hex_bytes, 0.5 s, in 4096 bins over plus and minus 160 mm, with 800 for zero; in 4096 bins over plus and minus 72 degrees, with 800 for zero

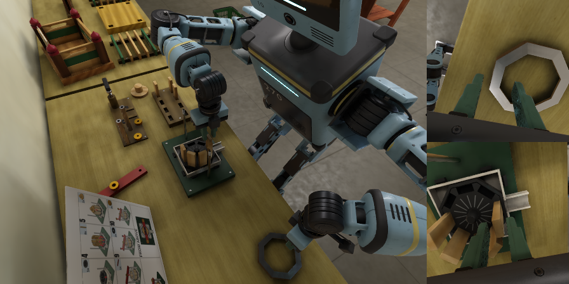R 2 622 514, 0 100 -1, 89 1 46, 24. L 255 690 189, 0 100 0, -77 0 -64, 40. Base. Camera 1566, 2 79 61, 100 -3 0

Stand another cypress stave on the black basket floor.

C1F7FE73C800800800B54800800800800800800A3A800800800
